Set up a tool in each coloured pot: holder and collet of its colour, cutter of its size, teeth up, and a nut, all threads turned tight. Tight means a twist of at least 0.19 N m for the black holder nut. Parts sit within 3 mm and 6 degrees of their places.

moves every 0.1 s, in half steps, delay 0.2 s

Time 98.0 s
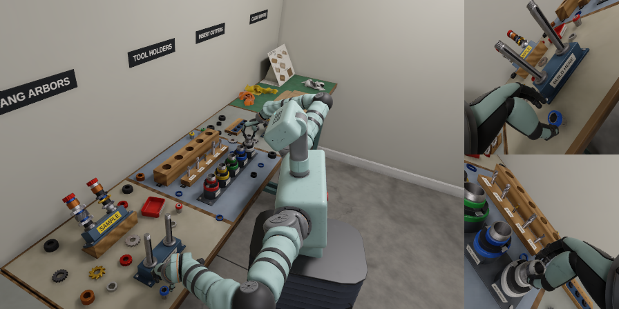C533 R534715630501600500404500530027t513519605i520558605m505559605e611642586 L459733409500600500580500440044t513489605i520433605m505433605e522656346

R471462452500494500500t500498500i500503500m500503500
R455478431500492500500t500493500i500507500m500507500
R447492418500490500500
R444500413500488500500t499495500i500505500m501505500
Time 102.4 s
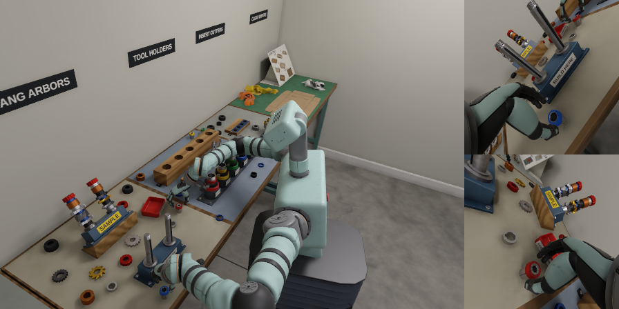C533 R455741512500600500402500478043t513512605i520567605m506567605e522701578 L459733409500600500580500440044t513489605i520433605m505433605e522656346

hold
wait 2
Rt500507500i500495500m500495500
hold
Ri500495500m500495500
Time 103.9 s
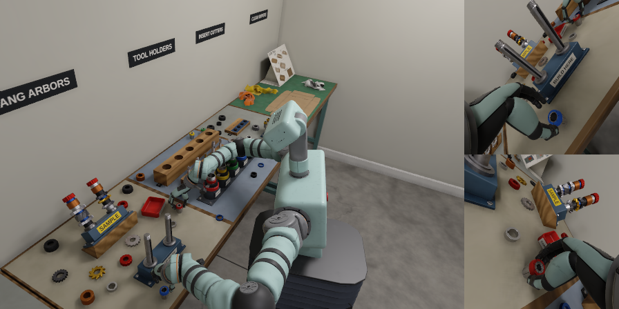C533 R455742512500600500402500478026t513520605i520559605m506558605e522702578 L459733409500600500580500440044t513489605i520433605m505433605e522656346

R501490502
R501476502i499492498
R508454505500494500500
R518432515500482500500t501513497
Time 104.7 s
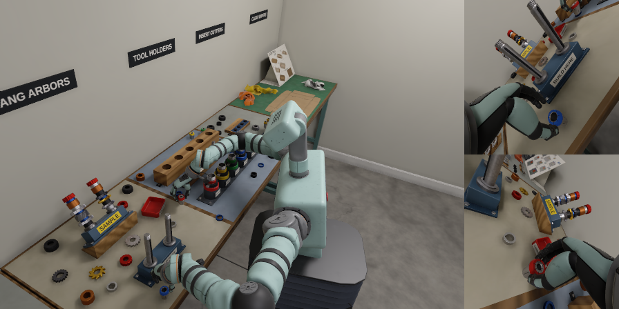C533 R459729515500600500406500467025t513521605i520559605m506558605e524694584 L459733409500600500580500440044t513489605i520433605m505433605e522656346

R569438563499462498500
R569440563501462497500
R568444561502464499500
R563452557500466500500e574464525
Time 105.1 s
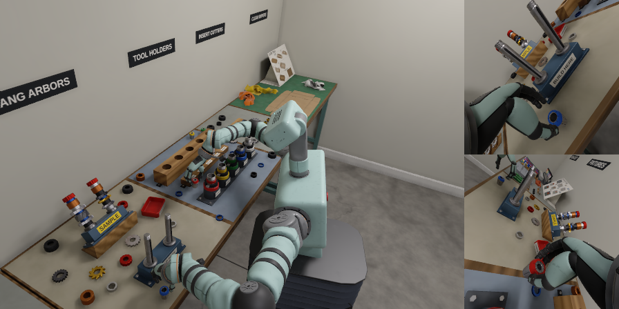C533 R475714530499600500421499439024t513521604i521559605m505558605e545680599 L459733409500600500580500440044t513489605i520433605m505433605e522656346

R552474546499472498500
R533502531499480498500
R518512517501488497500
R508506505
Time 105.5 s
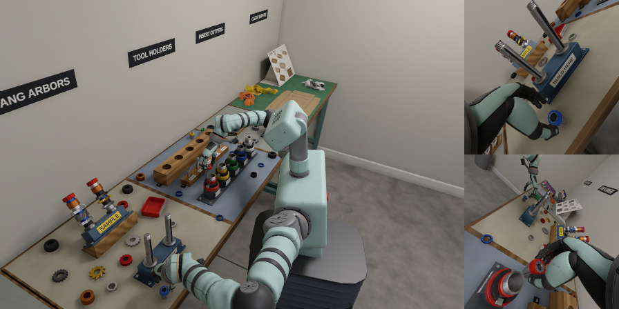C533 R486706540499600500435499424024t513521604i521559605m505558605e557674603 L459733409500600500580500440044t513489605i520433605m505433605e522656346

R503500501
hold
hold
hold
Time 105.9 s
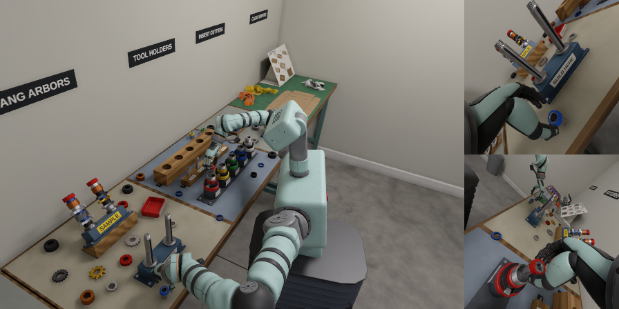C533 R488709542500600500439500421024t513521604i521559605m505558605e559674604 L459733409500600500580500440044t513489605i520433605m505433605e522656346

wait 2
R502496499
R503496498i498491498
hold
R502498499
hold
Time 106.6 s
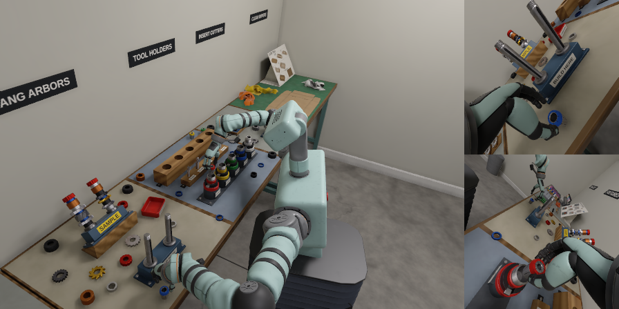C533 R488709542500600500439500421024t513521604i520559605m505558605e559674604 L459733409500600500580500440044t513489605i520433605m505433605e522656346

R502500499
R503514501
R503528501
R503528501
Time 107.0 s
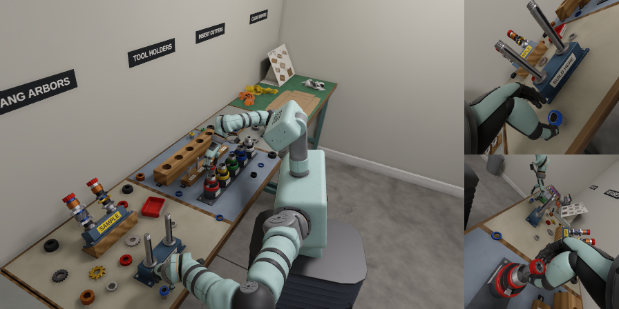C533 R488710542500600500439500421024t513521604i520559605m505558605e559675604 L459733409500600500580500440044t513489605i520433605m505433605e522656346

R503522501
R504518500
R502514499
R502506499
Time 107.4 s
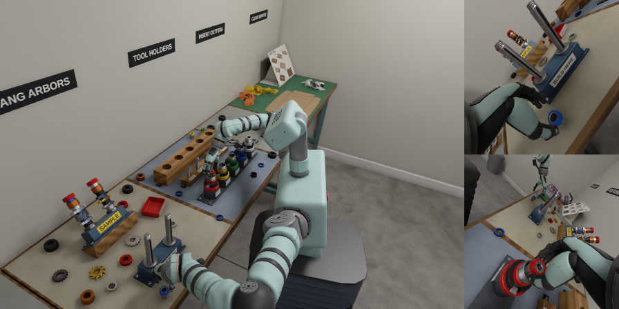C533 R488716542500600500439500421024t513521604i520559605m505558605e560678604 L459733409500600500580500440044t513489605i520433605m505433605e522656346

hold
hold
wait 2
L498518501
L496536500
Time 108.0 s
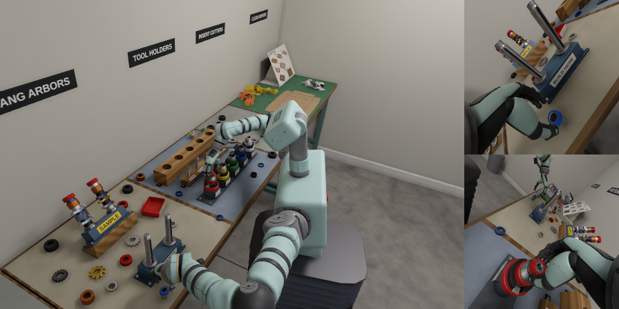C533 R488718542500600500439500421024t513521604i520559605m505558605e560679604 L459733409500600500580500440044t513489605i520433605m505433605e522656346

L496538500
L500532500
L502516499
hold
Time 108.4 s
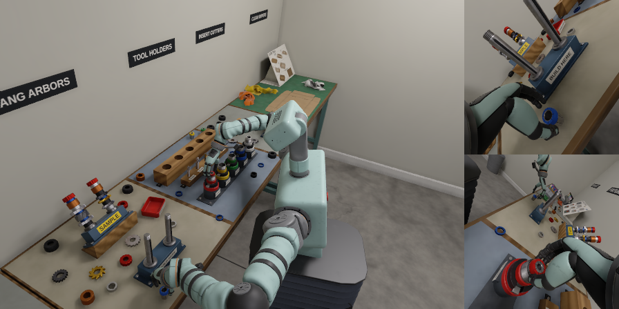C533 R488718542500600500439500421024t513521604i520559605m505557605e560679604 L458740409500600500580500440044t513489605i520433605m505433605e518659347

hold
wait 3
L503498501
hold
L502496503
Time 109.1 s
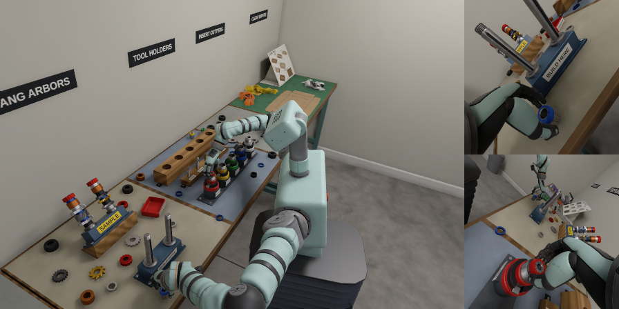C533 R488718542500600500439500421024t513521604i520559605m505557605e560679604 L458742409500600500580500440044t513489605i520433605m505433605e518660347

hold
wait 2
Rt501508498i499495499m501496499 Lt500494500i500505500m500505500
Rt500501500i500499500m500499500
Rt500499500i500501500m500501500 Lt500494500i500505500m500505500
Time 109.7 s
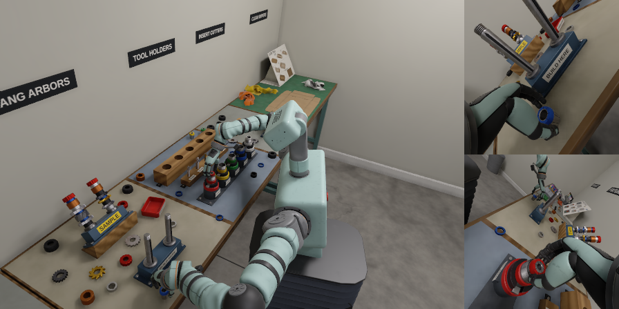C533 R488718542500600500439500421024t513521604i520559605m505558605e560679604 L458742410500600500580500440043t513489605i520433605m505433605e518660347

Rt500499500i500502500m500502500 Lt500495500i500505500m500505500
Rt500499500i500503500m500503500 Lt500496500i500505500m500505500
Rt500498500i500503500m500503500 L502498499t500496500i500505500m500505500
Rt500492500i500508500m500508500 Lt500498500i500505500m500505500
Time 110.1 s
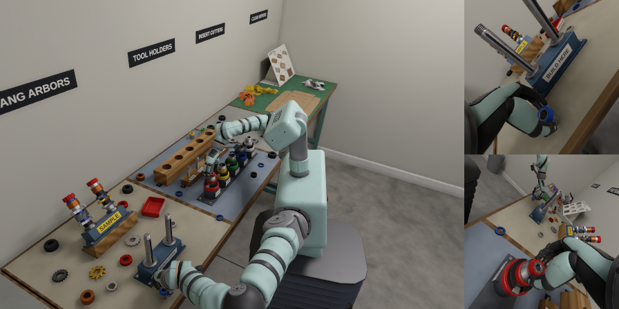C533 R488718542500600500439500421028t512519605i520560606m505559605e560679604 L458742410500600500580500440032t513483605i520438605m505438605e518660347

R503498501i500506500 Li500501500m500501500
Lt500492498i500503499m500503498
Lt501485496i499505498m500505497
Lt501482495i499507498m500508497
